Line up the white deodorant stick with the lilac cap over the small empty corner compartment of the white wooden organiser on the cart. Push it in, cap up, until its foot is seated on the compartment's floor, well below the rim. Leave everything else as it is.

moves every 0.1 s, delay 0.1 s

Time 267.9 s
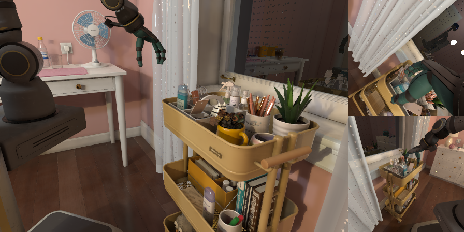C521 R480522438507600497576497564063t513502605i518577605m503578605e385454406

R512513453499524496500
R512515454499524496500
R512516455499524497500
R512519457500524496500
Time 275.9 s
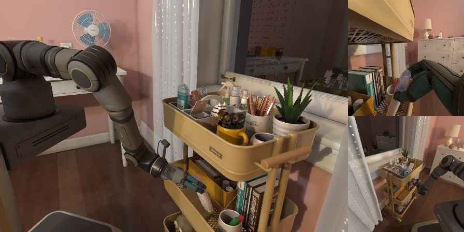C521 R517607390582556511533470410042t512510605i517565605m503564606e452520383

R472461472500496500500
R470462464496494506500e476446479
R474455468493491511500e471433488
R481445479491490514500e465423501
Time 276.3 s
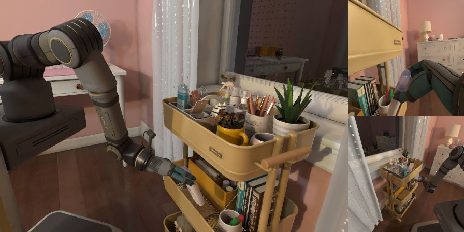C521 R508593381581556515537470412042t512510605i517565605m503564606e447505377

R490435495490489514500
R496432506490489514500
R501430514491489513500
R502430517492489513500
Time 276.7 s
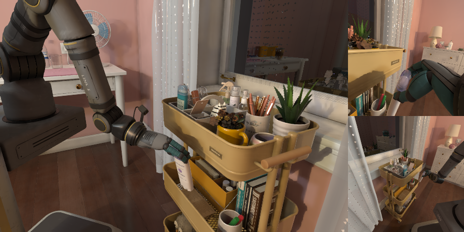C521 R504573379568571518553469421042t512510605i517565605m503564606e434479380

R502429518492489512500
R502429517492489512500
R503429517492489512500
R504429516491489513500
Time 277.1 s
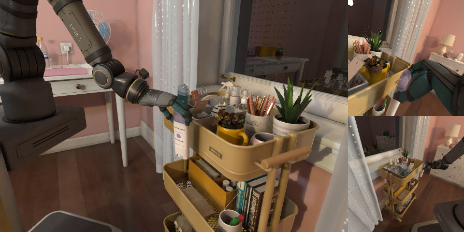C521 R504549384555581519567471432042t512510605i517565605m503564606e415459397

R504430517492489513500
R503430518492489512500
R505432523493487511500
R509435527493485511500
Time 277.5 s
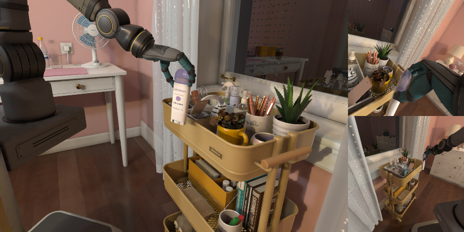C521 R505526390540590517579475444042t512510605i517565605m503564606e399454409

R515442536495483509500
R521450543497480507500
R526463550501478504500t502516498
R530474554503477501500
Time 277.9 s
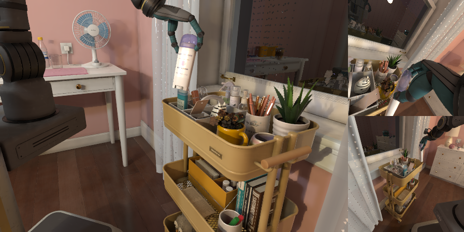C521 R510506402527595519591481463042t512510605i517565605m503564606e395453412

R533486557506477499500
R534494558507477497500e537508482
R535500558508477496500
R535502556509478495500
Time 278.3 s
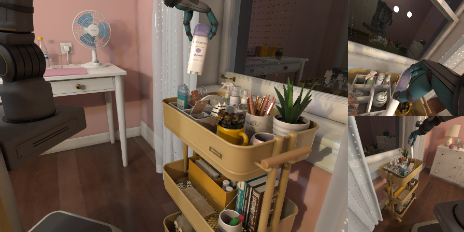C521 R520502421520593531598483488042t513510605i517565605m503563606e406455408

R535503557509478495500
R536504558509478495500
R536504558509478496500
R536504558509478496500
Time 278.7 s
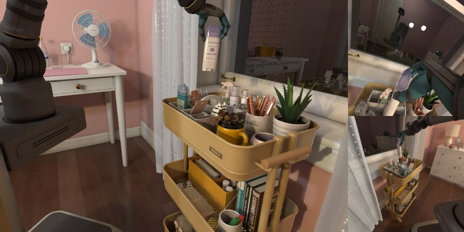C521 R532502441515589544597478512042t513510605i517565605m503563606e421461401

R533507554508480496500
R529512548507483496500
R520518533506488497500
R512521519
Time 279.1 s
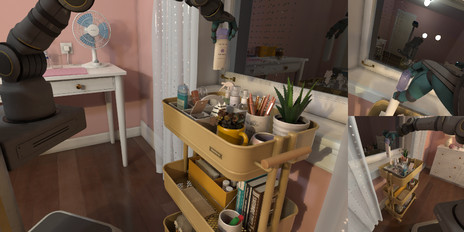C521 R543504459507584554591472532042t513510605i517565605m503563606e440475402

R505515507
R502508503
hold
hold
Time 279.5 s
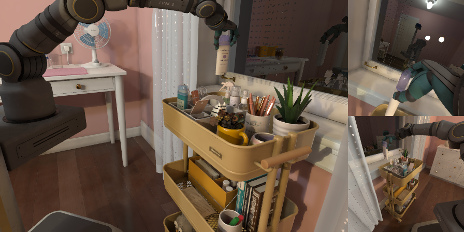C521 R545509462506583556589470535042t513510605i517565605m503563606e445481403

hold
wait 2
R499502500499501499500
R498506499498503499500
R497513499497504499500
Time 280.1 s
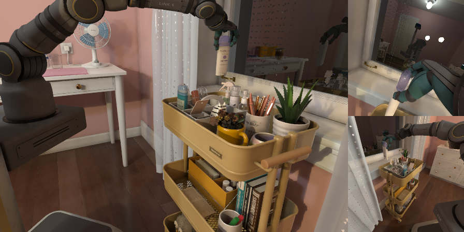C521 R545510462506583556589470534042t513510605i517565605m503563606e445481403

R497519499497504499500
R498527500t500517498i500491499
R499532500
R500535500
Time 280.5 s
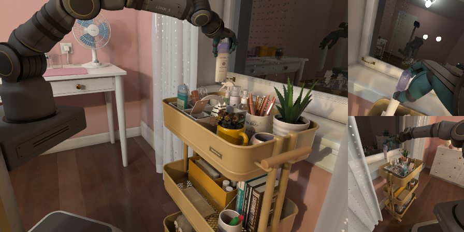C521 R544517461509584553590470531042t513510605i518565605m503563606e443479402

R500536500
R499535501
R500536501
R500536501
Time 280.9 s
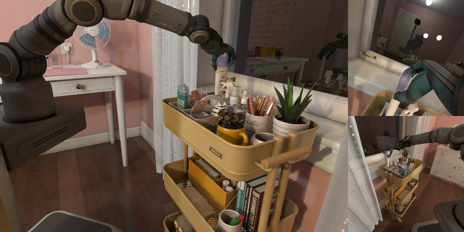C521 R545529461510584553590470531042t512510605i518565605m503563606e445483399

R500535501
R499534500
R499531500
R500524500
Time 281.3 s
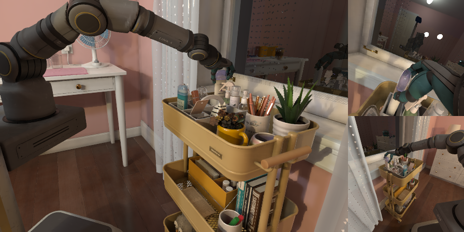C521 R545541461509584553590470531042t512510605i518565605m503563606e448488397

R500517501
R500511501
R499508501
hold
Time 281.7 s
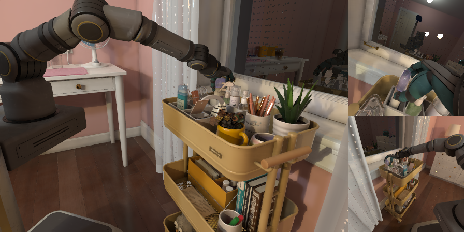C521 R545548461510584553590470531042t512510605i518565605m503563606e450493395

hold
hold
R500500501
hold
Rt502516498m501493498
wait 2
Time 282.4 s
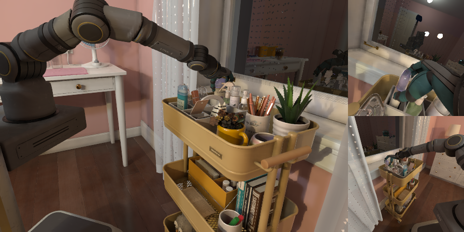C521 R545548461510584553590470531042t512510605i518565605m504563606e450493395

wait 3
Rm500494498
Rt500508499i500496499m500497499
Rt500499500i500501500m500500501
Rm500501500
Rt500499500i500501500m500501500
Rt500498500i500502500m500502500
Rt500497500i500503500m500503500
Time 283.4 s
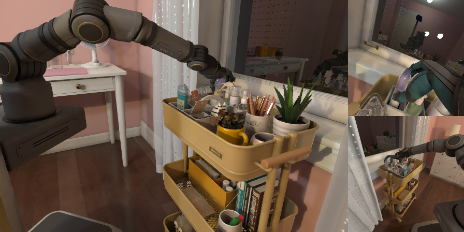C521 R545548461510584553590470531046t513508605i518567605m504565606e450493395

Rt500492500i500509500m500511500
Rt500492500i500510500m500512500
Rt500495500
hold
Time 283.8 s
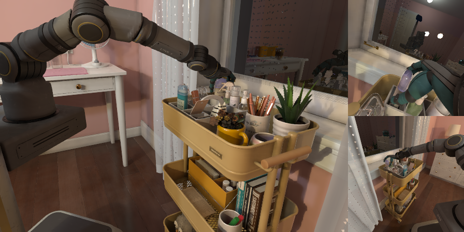C521 R545548461509584553590470531064t513500605i518577606m504576606e450493395

R500494500
R500486500t500501500
R499475500
R499466500
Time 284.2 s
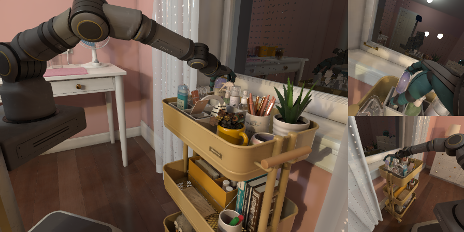C521 R545545461510584553590470531066t513500605i518578605m504579606e450492396

R494460498
R487456495
R478456490
R471457486
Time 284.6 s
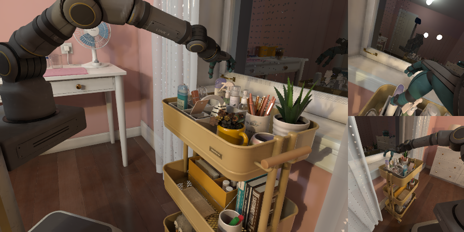C521 R542532460510584553590470531066t513500605i518578605m504579606e446484397

R470464485
R474471487
R482481492
R490490496
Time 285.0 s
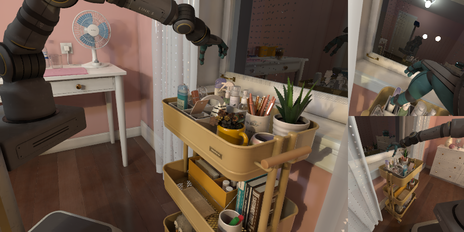C521 R533520455510584553590470531066t513500605i518578605m504579606e435473393

hold
hold
hold
hold
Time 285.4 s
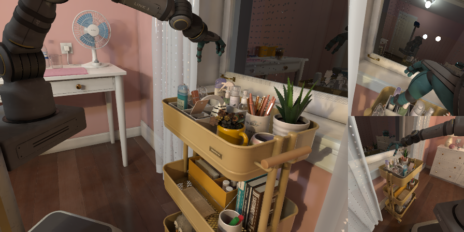C521 R531518455510584553590470531066t513500605i518578605m504579606e433471392

hold
hold
hold
hold
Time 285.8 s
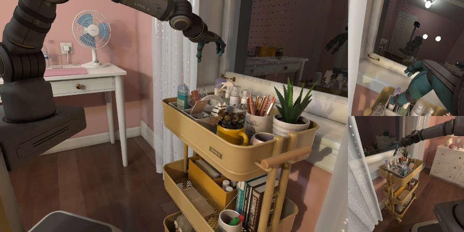C521 R531519455509584553590470531066t513500605i518578605m504579606e433471392

hold
hold
hold
hold
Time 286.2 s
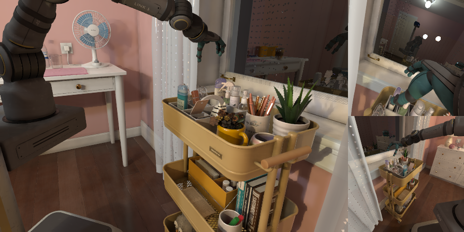C521 R531519455509584553590470531066t513500605i518578605m504579606e433471392

done
